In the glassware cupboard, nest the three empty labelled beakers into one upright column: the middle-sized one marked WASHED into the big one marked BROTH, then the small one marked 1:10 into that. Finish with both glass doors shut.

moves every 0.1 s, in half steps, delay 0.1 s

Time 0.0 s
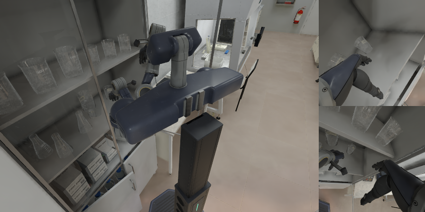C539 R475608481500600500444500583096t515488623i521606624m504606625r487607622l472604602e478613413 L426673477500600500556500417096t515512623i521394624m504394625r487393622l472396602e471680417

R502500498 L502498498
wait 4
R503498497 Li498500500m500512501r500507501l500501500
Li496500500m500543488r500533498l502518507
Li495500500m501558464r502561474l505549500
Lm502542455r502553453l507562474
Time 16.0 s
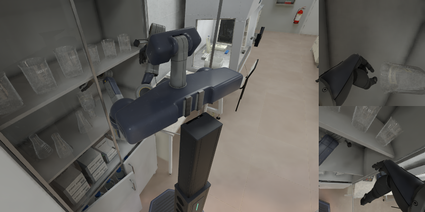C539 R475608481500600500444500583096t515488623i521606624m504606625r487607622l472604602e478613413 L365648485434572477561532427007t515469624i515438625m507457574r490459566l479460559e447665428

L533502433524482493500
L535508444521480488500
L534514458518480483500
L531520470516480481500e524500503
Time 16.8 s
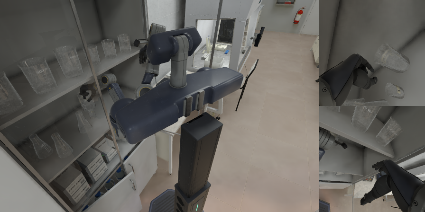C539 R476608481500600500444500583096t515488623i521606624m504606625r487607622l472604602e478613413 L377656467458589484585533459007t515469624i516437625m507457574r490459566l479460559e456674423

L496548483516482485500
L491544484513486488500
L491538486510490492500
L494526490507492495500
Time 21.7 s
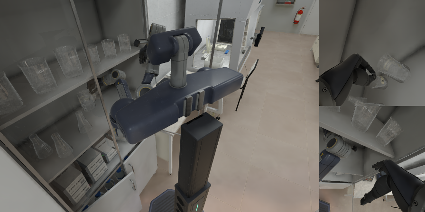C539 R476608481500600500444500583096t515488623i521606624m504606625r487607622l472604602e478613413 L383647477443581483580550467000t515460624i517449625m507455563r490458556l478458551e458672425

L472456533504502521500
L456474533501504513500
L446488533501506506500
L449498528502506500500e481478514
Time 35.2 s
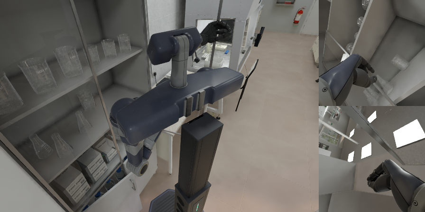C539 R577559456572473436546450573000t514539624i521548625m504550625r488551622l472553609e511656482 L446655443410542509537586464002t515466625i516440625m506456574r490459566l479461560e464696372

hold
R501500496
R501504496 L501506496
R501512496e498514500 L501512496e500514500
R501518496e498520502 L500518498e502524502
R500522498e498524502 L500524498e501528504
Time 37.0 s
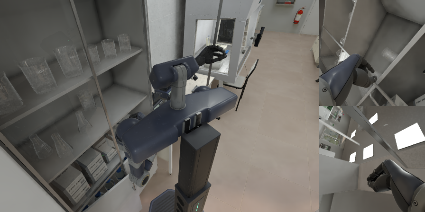C539 R577588456572473436546450573000t514539624i521548625m504550625r488551622l472553609e511684481 L446685443410542509537586464002t515466625i516440625m506456574r490459566l479461560e463722371

R500538498e500540500 L500538498e502540500
R500540498e502542500 L500540498e500540500
R501538496e502540500 L500538498e500540500
R501536496e500538500 L500538498e500538500
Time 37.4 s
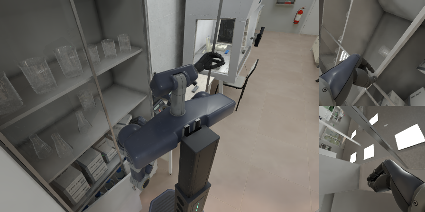C539 R577597456572473436546450573000t514539624i521548625m504550625r488551622l472553609e512693481 L446693443410542509537586465002t515466625i516440625m506456574r490459566l479461560e463731371

R501536496e500538500 L501536496e500538500
R499538496e500540500 L501538496e500540500
R499538496e500540500 L500538498e500540502
R500536498e500538500 L500538498e500540502
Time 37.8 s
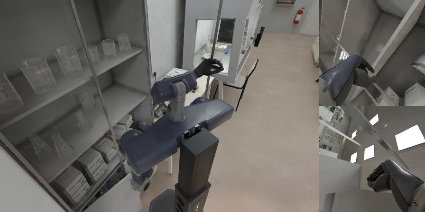C539 R577606456572473436546450573000t514539624i521548625m504550625r488551622l472553609e511702481 L447702442410542509537586464002t515466625i516440625m506456574r490459566l479461560e463739371

R500536498e500538500 L500536498e502540500
R501542496e502544498 L500540498e500540498
R501542496e502544498 L500540498e500540500
R501538496e500540500 L500538498e500540500
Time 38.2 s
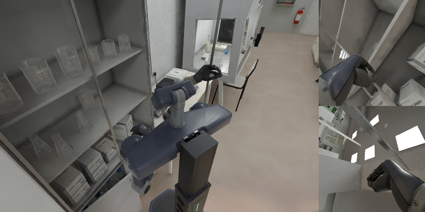C539 R577615456572473436546450573000t514539624i521548625m504550625r488551622l472553609e512711481 L446711443410542509537586464002t515466625i516440625m506456574r490459566l479461560e463748371

R500536498e500538502 L500536498e500540502
R500540498t501504499e502542500 L500540498e500540500
R501540496e500540500 L501540496e500540500
R501540496e500540500 L501540496e500540500
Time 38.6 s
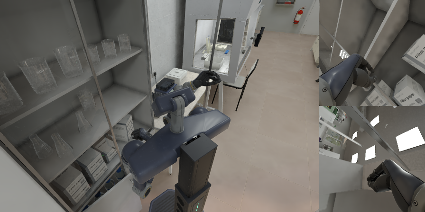C539 R577623456572473436546450573000t514539624i521548625m504550625r488551622l472553609e512720481 L446720443410542509537586464002t515466625i516440625m506456574r490459566l479461560e463757372

R501538496e500538502 L498538498e500540500
R500538498e500540500 L500538498e500540500
R500538498e500540500 L500540498e500540500
R501538496e500540500 L500540498e500540500
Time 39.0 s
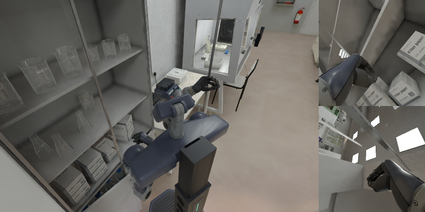C539 R577632456572473436546450573000t514539624i521548625m504550625r488551622l472553609e511728481 L446729442410542509537586465002t515466625i516440625m506456574r490459566l479461560e463766371

R501538496e500540500 L500538498e500540502
R501540496e502542500 L500538498e500540502
R500540498e502542500 L500540498e500540500
R500540498e500540500 L500540498e500540500
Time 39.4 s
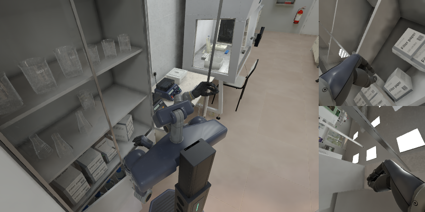C539 R577641456572473436546450573000t514539624i521548625m504550625r488551622l472553609e512737481 L446738443410542509537586465002t515466625i516440625m506456574r490459566l479461560e463775372

R500540498e500540500 L500540498e500540500
R501538496e500540500 L500538498e502540500
R501536496e500538500 L500536498e502540500
R501536496e500538502 L500536498e500540502
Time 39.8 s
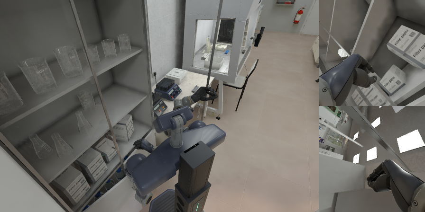C539 R577650456572473436546450573000t514539624i521548625m504550625r488551622l472553609e512746481 L446747443410542509537586464002t515466625i516440625m506456574r490459566l479461560e463784371

R500534498e498534502 L500534498e501540504
R500528498e495528505 L500528498e503540507
R500522498e497522503 L500520498e503530505
R501516496e500516500 L500514498e502518502
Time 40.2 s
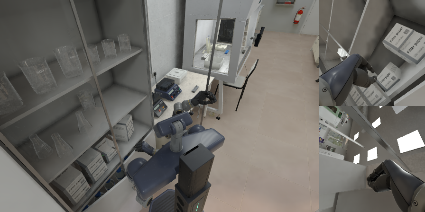C539 R577657456572473436546450573000t514539624i522548625m504550625r488551622l472553609e511754482 L446754443410542509537586464002t515466625i516440625m506456574r490459566l479461560e464793372

R501510496e500510498 L501510496e500508500
R501504496
hold
hold
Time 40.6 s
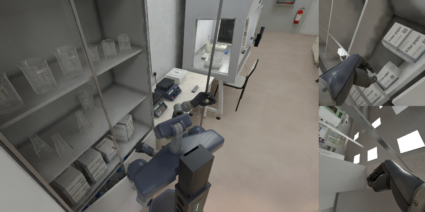C539 R577659456572473436546450573000t514539624i522549625m504550625r488551622l472553609e510756482 L446755442410542509537586465002t515466625i516440625m506456574r490459566l479461560e464796372

hold
R501502496 L502502498
R501508496e502510500 L500508498e500506500
R500514498e502516500 L500514498e500514500
R500520498e500522500 L500520500e502522502
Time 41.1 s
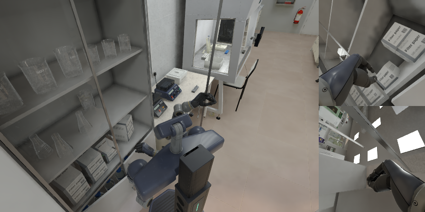C539 R577660456572473436546450573000t514539624i522549625m504550625r488551622l472553609e511757482 L446757442410542509537586464002t515466625i516440625m506456574r490459566l479461560e464796372

R500526498e500526500 L500524500e502528502
R500532498e500532500 L500530498e500534500
R501536496e500538500 L501536496e500538500
R501542496e502544498 L500544498e498540498
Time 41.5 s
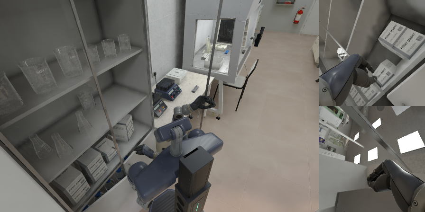C539 R577667456572473436546450573000t514539624i522549625m504550625r488551622l472553609e511763482 L446763443410542509537586464002t515466625i516440625m506456574r490459566l479461560e464802372

R500548498e505552497 L500548498e497540495
R500548498e505552497 L500548498e499540496
R500544498e502546498 L500544498e500540498
R501538496e500540500 L500540498e500540500
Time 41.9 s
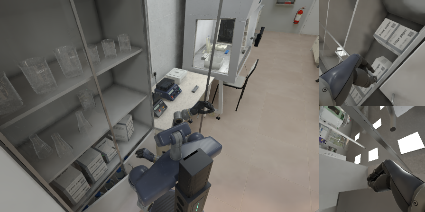C539 R577677456572473436546450573000t514540624i522549625m504550625r488551622l472553609e511773481 L446774442410542509537586465002t515466625i516440625m506456574r490459566l479461560e463811372

R501538496e500538500 L500538498e500540502
R500542498e502544498 L500540498e500540500
R500540498e502542500 L500538498e500540500
R500538498e500540500 L500538498e500540500
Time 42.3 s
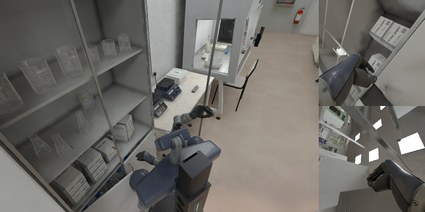C539 R577686456572473436546450573000t514540624i522549625m504550625r488551622l472553609e512783481 L446783442410542509537586464002t515466625i516440625m506456574r490459566l479461560e463820372

R500536498e500538502 L500538498e500540500
R500538498e500540500 L500540498e500540500
R501538496e500540500 L500538498e500540500
R501538496i500501500e500538500 L500538498e500540502
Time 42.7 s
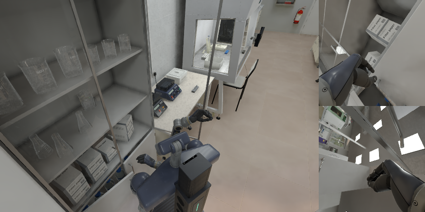C539 R577695456572473436546450573000t514540624i522549625m504550625r488551622l472553609e512791481 L446792442410542509537586464002t515466625i516440625m506456574r490459566l479461560e463829371

R500540498e500542500 L500540500e500540500
R500540498e500542500 L500540500e500540500
R500538498e500540500 L500538498e500540500
R500538498e500538500 L500538498e500540500
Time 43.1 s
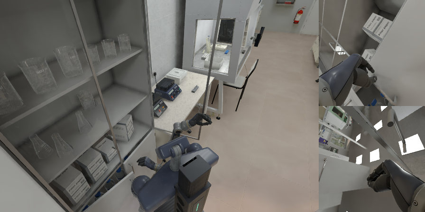C539 R577704456572473436546450573000t514539624i521548625m504550625r488551622l472553609e511800481 L446801443410542509537586464002t515466625i516440625m506456574r490459566l479461560e463838372

R500538498e500540500 L500538498e500540500
R500540498e502542498 L500540498e500540500
R500540498e502542500 L500540498e500540500
R501540496e500540500 L500538498e500540500
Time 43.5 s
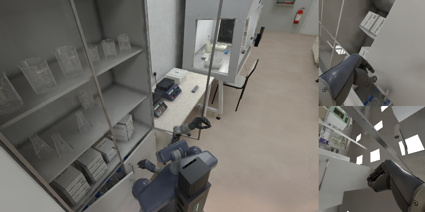C539 R577713456572473436546450573000t514539624i521548625m504550625r488551622l472553609e511809481 L446810442410542509537586465002t515466625i516440625m506456574r490459566l479461560e463847372

R501538496e500538500 L500538498e500540500
R500540498e500542500 L500540500e500540500
R500538498t501503499e500540500 L500540500e500540500
R500536498i500502500e500538500 L500536498e500540500
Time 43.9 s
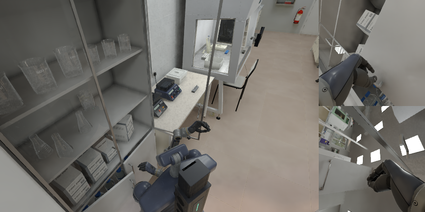C539 R577722456572473436546450573000t514539624i521548625m504550625r488551622l472553609e512818481 L446819443410542509537586464002t515466625i516440625m506456574r490459566l479461560e463856372

R500538498e502540500 L500538498e500538500
R500538498e500540500 L500538498e500540500
R500540498i501502500e500540500 L500540498e500540500
R500540498e500542500 L500540498e500540500
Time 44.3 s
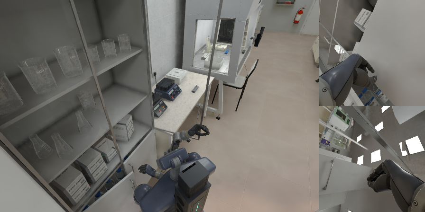C539 R577731456572473436546450573000t514539624i521548625m504550625r488551622l472553609e512827481 L446827442410542509537586464002t515466625i516440625m506456574r490459566l479461560e463865371

R500538498e500540500 L500538500e500540500
R500538498i500502500e500538500 L500536500e500540500
R500538498i500502500e500540500 L500538498e500540500
R500540498i500502500e500542500 L500540498e500540500
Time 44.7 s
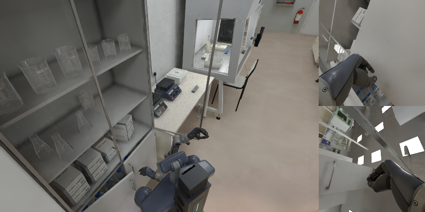C539 R577740456572473436546450573000t514539624i522548625m504550625r488551622l472553609e511836481 L446836442410542509537586464002t515466625i516440625m506456574r490459566l479461560e463874372

R500538498e500540500 L500540498e500540500
R500538498e500540500 L500538498e500540500
R500540498e502540500 L500540500e500540500
R500540498e502542500 L500540500e500540500
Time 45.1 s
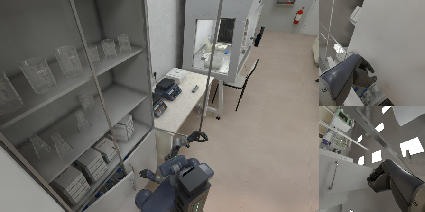C539 R577749456572473436546450573000t514539624i521548625m504550625r488551622l472553609e511845481 L446845442410542509537586465002t515466625i516440625m506456574r490459566l479461560e463882372

R500538498e500538500 L500536498e500540502
R501532496e495532503 L500532498e501540504
R500524498e493524505 L500526500e503538507
R500518498e497518503 L500518500e503528505
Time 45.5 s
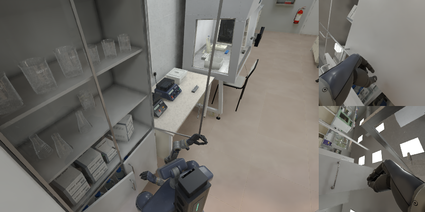C539 R577756456572473436546450573000t514539624i521548625m504550625r488551622l472553609e511853482 L446853442410542509537586464002t515466625i516440625m506456574r490459566l479461560e464891372

R500514498e500514500 L500512498e502516500
hold
hold
R505502497
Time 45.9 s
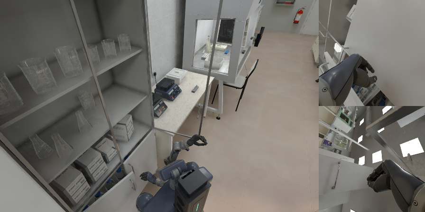C539 R577759456572473436546450573000t514539624i521548625m504550625r488551622l472553609e510856482 L447855442410542509537586465002t515466625i516440625m506456574r490459566l479461560e464896373

R521504496501504494500
R540506496501510488500
R557506494500516482500
R564508489501518478500
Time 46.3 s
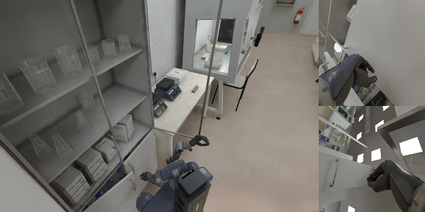C539 R583759456567469432547447571000t514539624i521548625m504550625r488551622l472553609e515858483 L446855442410542509537586464002t515466625i516440625m506456574r490459566l479461560e464896373

R565508485497516475500
R559504484494516472500
R550498486492514472500
R542492493489512473500
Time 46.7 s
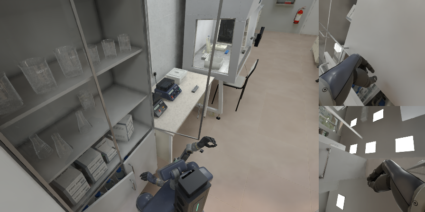C539 R596760453549455426545440566000t514539624i521548625m504550625r488551622l472553609e532868485 L447855442410542509537586464002t515466625i516440625m506456574r490459566l479461560e464896372

R533486499487510475500
R528480510485508476500
R526472524483504476500t500503499e553504501
R523462536481502473500
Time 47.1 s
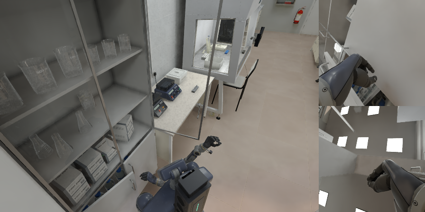C539 R603755454534439428537439570000t514539624i521548625m504550625r488551622l472553609e545872484 L447855442410542509537586464002t515466625i516440625m506456574r490459566l479461560e464896372

R513456546484502472500
R504454556483502474500
R493452562484502472500t501503499
R484454564485504472500
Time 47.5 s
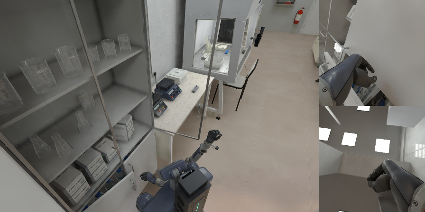C539 R604745466518425437526442577000t513539624i521548625m504550625r488551622l472553609e559870485 L447855442410542509537586464002t515466625i516440625m506456574r490459566l479461560e464896373

R474458566487504473500
R466462564490504471500
R458470561492504472500
R453474557492506472500
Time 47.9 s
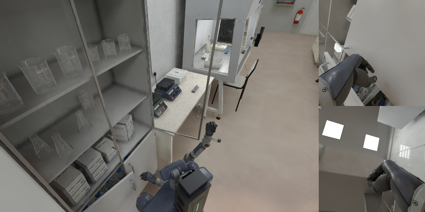C539 R597736481499418443516444581000t514539624i521548625m504550625r488551622l472553609e558862492 L447855442410542509537586464002t515466625i516440625m506456574r490459566l479461560e464896373

R447480558494506470500
R441486555496506471500
R434494551500506469500
R432502549502506470500
